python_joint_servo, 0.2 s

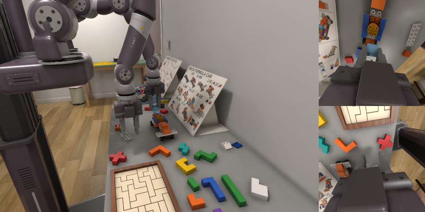R joints 11 36 51 118 0 -24 86, 232 -222 115, -1 0 -100, -99 11 1, 39. L joints -31 57 20 84 -1 19 -63, 419 -27 113, 0 1 -100, -100 9 0, 30. Torso joints 853. Base. Camera 91 -806 447, 38 85 -37, 91 -42 -3
right.servo_j([0.189, 0.623, 0.886, 2.055, -0.002, -0.418, 1.496])
right.gripper.move(0.039)
left.servo_j([-0.544, 1.003, 0.349, 1.458, -0.016, 0.336, -1.103])
left.gripper.move(0.030)
torso.move(0.853)
base.move(0.000, 0.000, 0.000)

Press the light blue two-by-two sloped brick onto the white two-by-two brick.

right.servo_j([0.190, 0.626, 0.887, 2.052, 0.001, -0.419, 1.493])
left.servo_j([-0.641, 1.055, 0.300, 1.363, -0.004, 0.421, -1.026])
left.gripper.move(0.000)
